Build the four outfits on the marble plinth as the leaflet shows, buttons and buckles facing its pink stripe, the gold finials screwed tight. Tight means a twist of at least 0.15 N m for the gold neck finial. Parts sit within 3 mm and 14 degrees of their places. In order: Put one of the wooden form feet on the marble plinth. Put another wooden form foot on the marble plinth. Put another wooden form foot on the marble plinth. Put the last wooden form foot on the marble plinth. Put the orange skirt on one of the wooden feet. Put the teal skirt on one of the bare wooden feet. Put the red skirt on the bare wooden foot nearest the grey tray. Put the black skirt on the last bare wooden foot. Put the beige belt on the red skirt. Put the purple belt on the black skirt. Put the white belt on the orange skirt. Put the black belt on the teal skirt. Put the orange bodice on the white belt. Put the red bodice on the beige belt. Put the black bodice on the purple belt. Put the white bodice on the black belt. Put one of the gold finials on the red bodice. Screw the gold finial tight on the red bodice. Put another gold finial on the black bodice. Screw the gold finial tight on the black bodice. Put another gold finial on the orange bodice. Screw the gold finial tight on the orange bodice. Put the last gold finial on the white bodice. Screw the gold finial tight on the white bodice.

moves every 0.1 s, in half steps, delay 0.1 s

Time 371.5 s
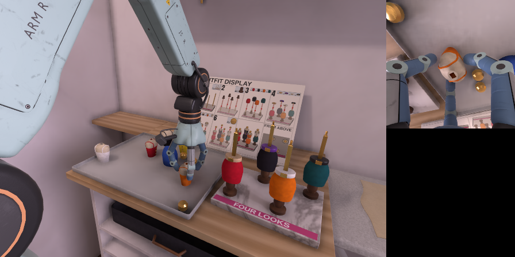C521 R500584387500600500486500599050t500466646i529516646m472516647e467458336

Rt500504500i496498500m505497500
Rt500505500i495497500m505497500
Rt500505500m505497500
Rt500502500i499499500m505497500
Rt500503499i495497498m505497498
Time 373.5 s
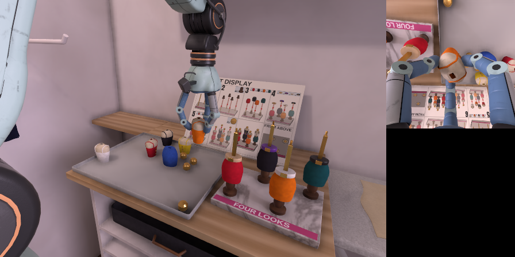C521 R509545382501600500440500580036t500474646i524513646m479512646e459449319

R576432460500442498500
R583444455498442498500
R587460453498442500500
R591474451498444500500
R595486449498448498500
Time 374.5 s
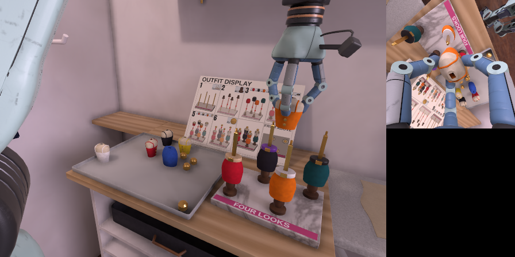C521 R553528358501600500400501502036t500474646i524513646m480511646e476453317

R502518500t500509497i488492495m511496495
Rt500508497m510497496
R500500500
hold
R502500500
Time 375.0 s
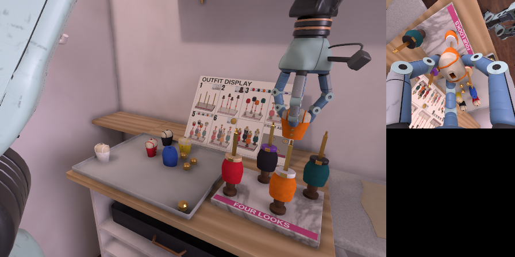C521 R555532357502600500400502501036t500473646i524513646m480512646e478454317

R502504502498500502500
R504508502496500502500
R502510502
R500510500
R500510498
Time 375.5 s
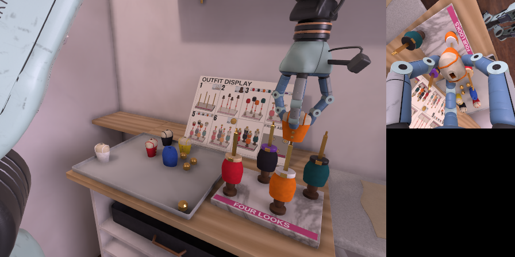C521 R556534357501600498400501501036t500473646i524513646m480512646e479454318

R500512500
R500512500
R500510500
R500510500
R500510500
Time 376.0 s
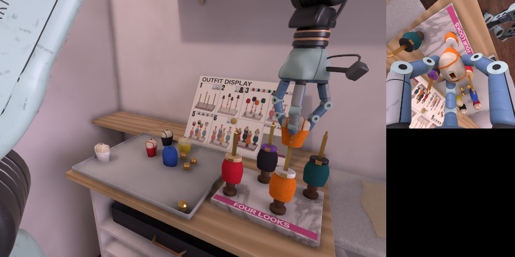C521 R556537357501600498400501501036t500473646i524513646m480512646e480455318

R500506500
R500502500
hold
hold
R500522500
R500542500
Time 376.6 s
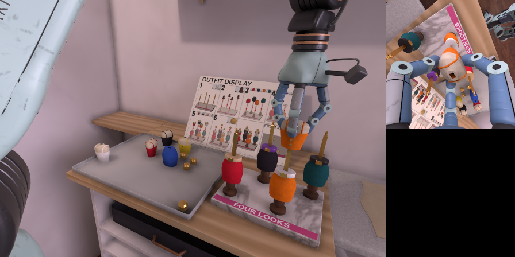C521 R556538357501600498400501501036t500473646i524513646m480512646e480455319

R500554502
R500554502t501508497i486492494m509496496
R500544500
R500530500t500506498i489494496m506497498
R500516500t500502499i496498499m502499499
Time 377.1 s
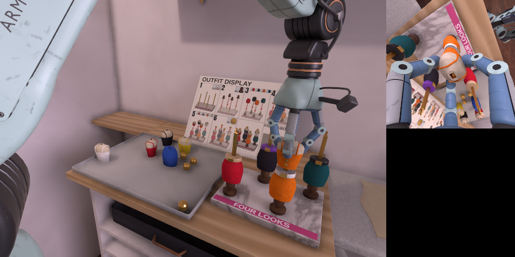C521 R556551357501600498400501501036t500474646i524514646m480512646e483457320

Rt500499500i501500500m500501500
Rt500497500i503501500m498502500
Rt500495500i505502500m496503500
Rt500492500i506503500m491505500
Rt500495500i503502500m493504500
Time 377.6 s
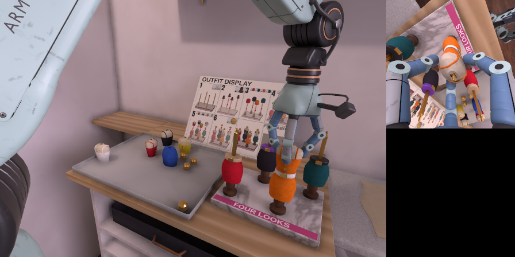C521 R556553357501600498400501501045t500469646i528516647m476515646e483457321

Rm495502500
hold
hold
R496478504t500498500i502501500m498501500
R489458511
R468446526500502500500
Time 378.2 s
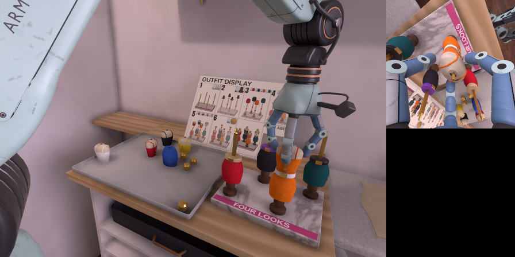C521 R556551358501600498400501501054t500465646i531517647m470518646e483457321

R448446541
R433458552500504500500
R425476560500508502500
R422490564500508502500
R420498566500508502500
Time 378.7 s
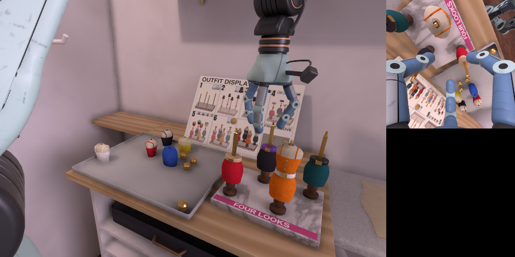C521 R541539369502600498400502505058t500463646i532518647m468518646e473453321

R420506564502508502500
R420512564502508500500
R420516564502508500500
R422518564502510502500
R420524564502510502500
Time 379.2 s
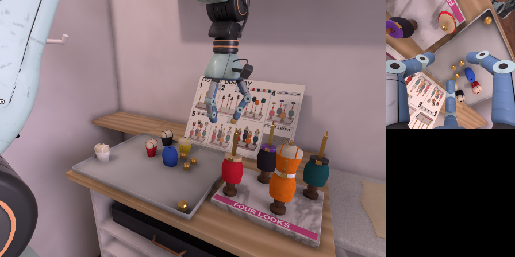C521 R519541387502600499401502512058t500463646i532518647m468518646e465452324

R420526564502508502500
R422528562502508502500
R424532562502508500500
R424534562502508500500
R425536560502508502500
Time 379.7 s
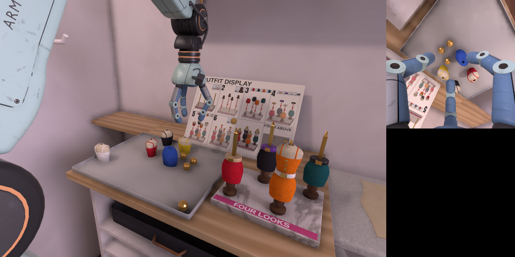C521 R497549405501600499402501521058t500463646i532518647m468518646e461454332

R427540560502508502500
R427542560502508500500
R429544558502508500500
R431550554502506502500
R441554549502504502500
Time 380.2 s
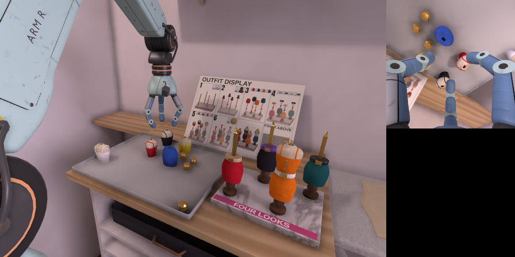C521 R477560421501600499404501529058t500463646i532518647m468518646e456461344

R452554539
R471546524
R487534509
R498518502
hold
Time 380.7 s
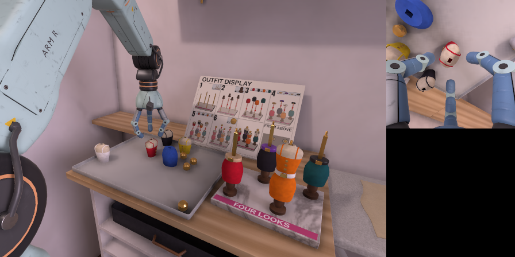C521 R466573430500600500405500530058t500463646i532518647m468518646e453468354

hold
hold
R502514500
R502530502
R502540504
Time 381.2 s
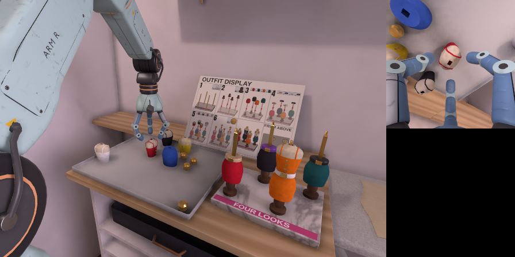C521 R466576430500600500405500530058t500463646i532518647m468518646e454469355

R500538502i499500500
R500532500t500503500i494497499m505497499
R500522500i497499500m502499500
R500510500t500504500i494497499m506497499
Rt500499500i500500501m499500500
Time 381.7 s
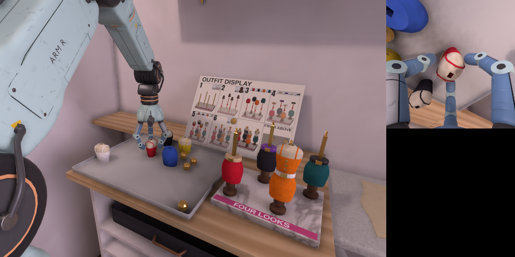C521 R466584430500600500405500530051t500466646i529517646m471517646e454473358

R500500500t500500501m499500501
Rt500504501i497498501m502498501
Ri495497500m503498501
Rt500506500m504498500
Rt500506500i495497500m505498500
Rt500506500i495497500m505498500
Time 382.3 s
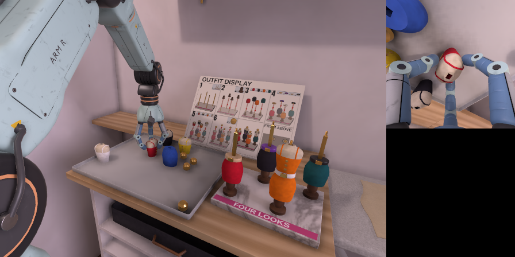C521 R466584430500600500405500530042t500471647i524514647m474515647e454473358

Rt500501500i499499500m505497500
Rt500505498i493496497m506496498
Rt500511495i487492493m512493494
hold
hold
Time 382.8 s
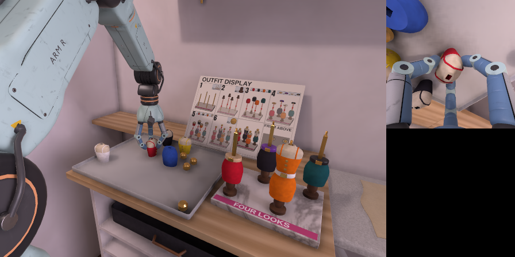C521 R466584430500600500405500530037t500474647i522513647m477514647e454473358

Ri488492495m511493495
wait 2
R500478498
R504454494500504500500
R519432483500514498500
R534420470500524500500
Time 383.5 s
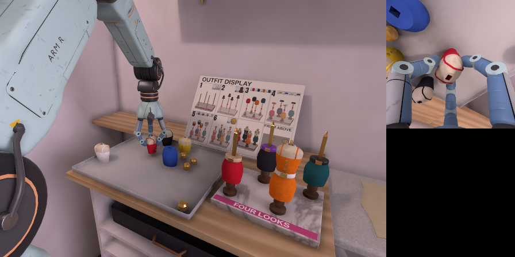C521 R466579430500600500405500531036t500474647i522513646m477514646e454470356

R546418459500540500500m511492495
R555426449498554500500t500512496i486491494m513491494
R559434445498562500500t500513495i484490493m515490493
R563438443498566500500t500514494i484489492
R565442442498568500500
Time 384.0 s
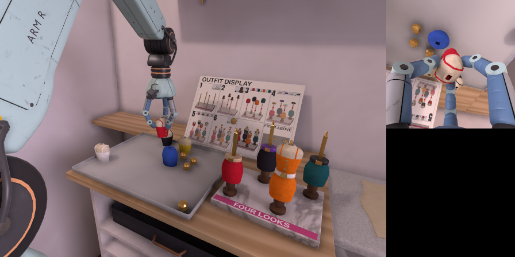C521 R479558418500600501426500567036t500474647i522513646m477513646e457459341

R567446440498568498500m516490493
R567450440498566498500
R567452440498568500500
R570454438498568500500
R572456436498566498500
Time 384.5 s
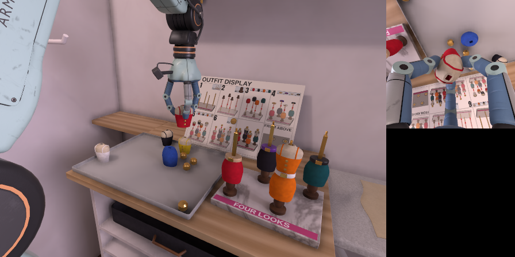C521 R498544402500600500481500598036t500474646i522513646m477513646e460452328

R574458434498568498500
R572462436498566498500
R574464434498558498500
R572468436500546498500
R563478443500530500500
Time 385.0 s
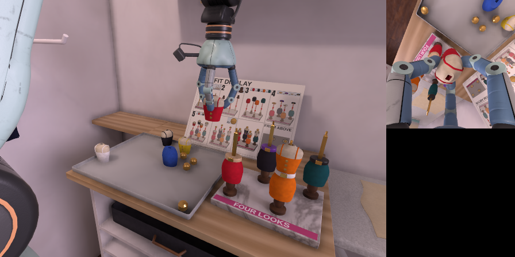C521 R518532384500600500542500591036t500474646i522513646m477513646e462449320

R551492455498516500500t500512496i487490494m513491494
R529510476t500513495i486489493m515490493
R511520491t500510496i490491495m510493495
R502514498
hold
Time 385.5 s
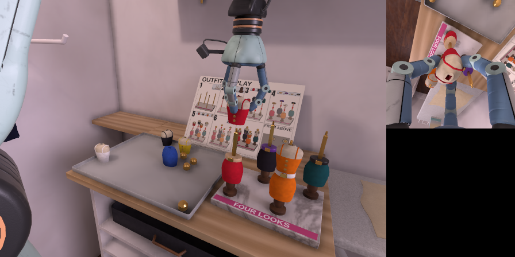C521 R529532373500600499555500584036t500474647i522513646m477513646e465450318

Rm510493496
hold
hold
R502506502500500502500
R504510502t500512496i488492495m511492495
R502510500500502502500
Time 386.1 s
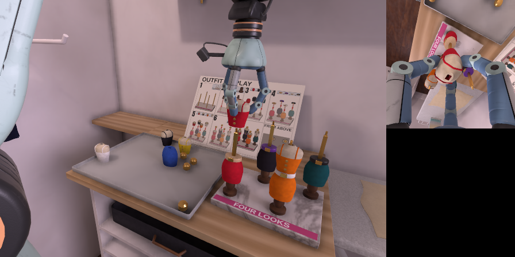C521 R529533374499600499555501584036t500473646i522512646m477513646e465450318

R500510500m512491495
R500512500
R500512500
R500510500
R500510500t500511496i490492496m510493496
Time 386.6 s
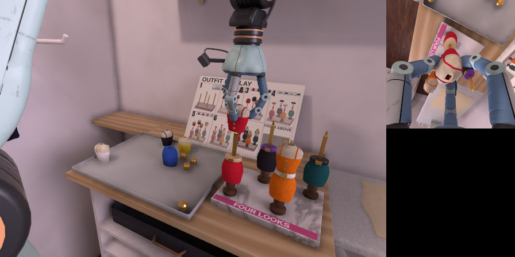C521 R530536374499600499555501583036t500473647i522513646m477513646e467450319

R500512500
R500510500
R500506500
hold
hold
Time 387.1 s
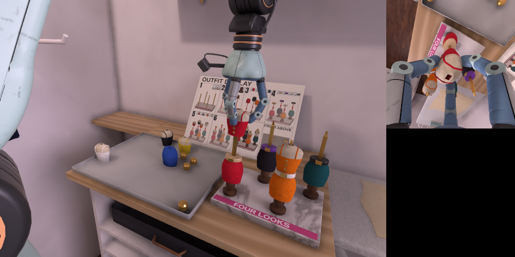C521 R530539374499600499555501583037t500473647i522512647m477513646e467451319

hold
R500520500
R500542500
R500552502
R500554500
R500544500
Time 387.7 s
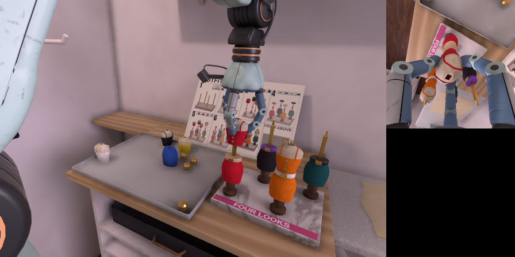C521 R530546374499600499555502583036t500473647i522512647m477513646e469452321

R500528502t500508497i492494497m507494497
R500514500t500503499i497498499m502498499
R500506500t500499500i501501500m499501500
Rt500497500i503502500m497502500
Rt500495500i504502500m496503500
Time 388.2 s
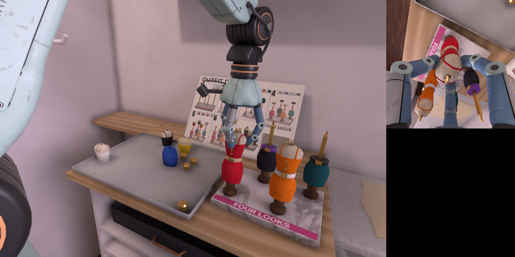C521 R530553374499600499555501583039t500472647i523513647m476513646e470453323

Rt500493500i507504500m494504500
Rt500496500m496503500
hold
Ri501501500
hold
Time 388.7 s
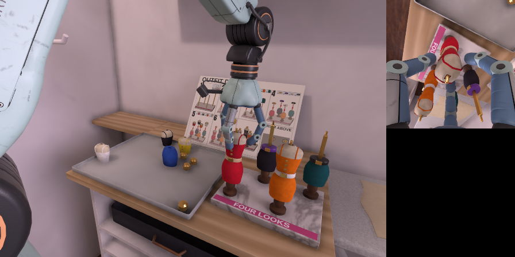C521 R530553374499600499555501583053t500465647i530517647m470517646e470453323

hold
R498478504t500498500i502501500m498501501
R493456512500498500500
R480444531i502501500m498501500
R467444552500496500500
R454458574500494500500
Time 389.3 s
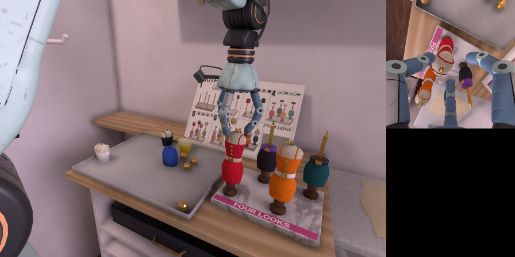C521 R527543378499600499554501584057t500463647i532518647m468518647e468452322

R445478583500494500500
R443494587502492500500
R443506589502492500500
R445516587502492500500
R445522587502492500500
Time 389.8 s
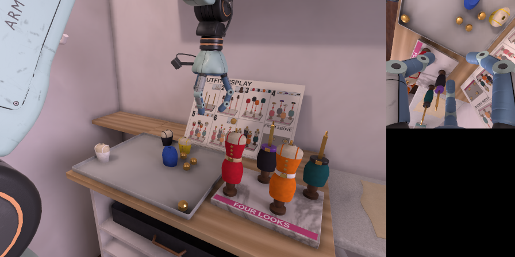C521 R511540402500600499549501587058t500463647i532518647m468519646e466454330

R443528587502492500500
R445532583502492500500
R445538583502492500500
R447540583502492500500
R447544581502492500500
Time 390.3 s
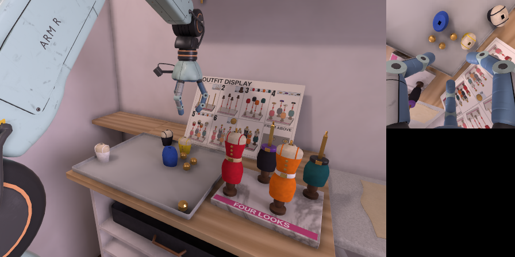C521 R496549425500600499542501591058t500463647i532518647m468519646e464463345

R449548579502492500500
R452552577502492500500
R452556575502494500500
R458562566502496500500
R467564554502496500500
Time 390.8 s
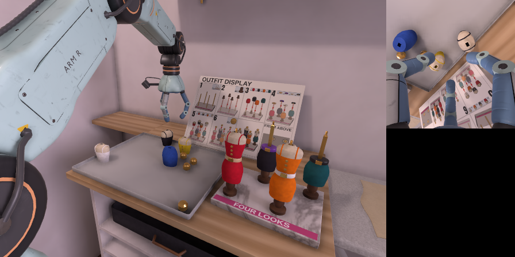C521 R482563446500600499536500593058t500463647i532518647m468519646e461479362

R480552533
R491540514
R498520502
hold
hold
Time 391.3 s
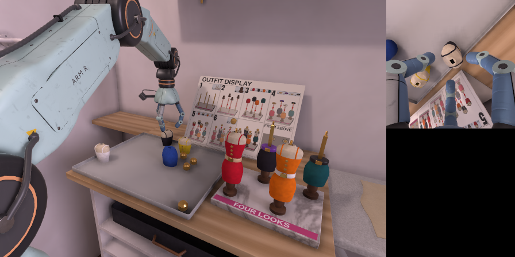C521 R478573452500600500534500594058t500463647i532518647m468519646e460489370

hold
R502516500
R502530500500502500500
R502540500
R500540500t500501500i499500500
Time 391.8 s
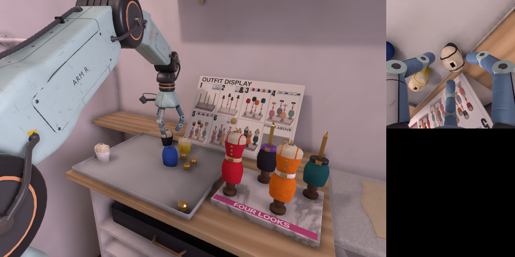C521 R478578452500600500535500594058t500463647i532518647m468519646e460489370

R500532500t500505499i494497499m505497499
R500522500t500503500i497499500m503498500
R500512500t500505499i493496498m506496499
R500504500t500499500i501500500m500500501
hold
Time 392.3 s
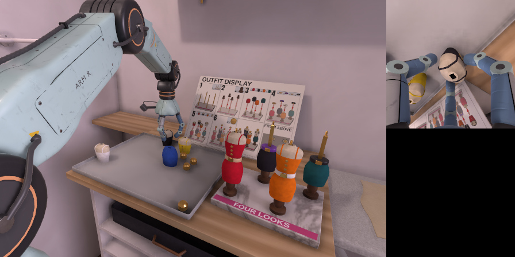C521 R479584452500600500535500594047t500468646i527516646m472516646e461492372

Rt500504501i497498501m503498501
Rt500504500i497498500
Rt500505500i496498500m505497500
Rt500505500i496498500m505497500
Rt500505500i496498500m505497500
Rt500499500i501500500m505497500
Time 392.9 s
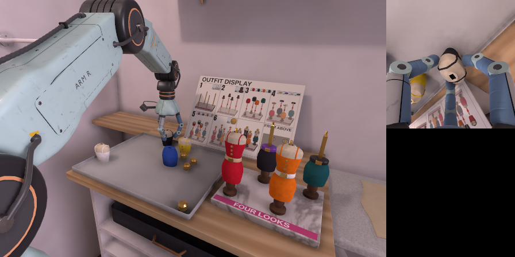C521 R479584452500600500535500594040t500472647i525514647m476513647e461492372

Rt500505498i494496498m507496497
Rt500510496i487492495m512493494
Rt500511496i486493494
Rm510495495
hold
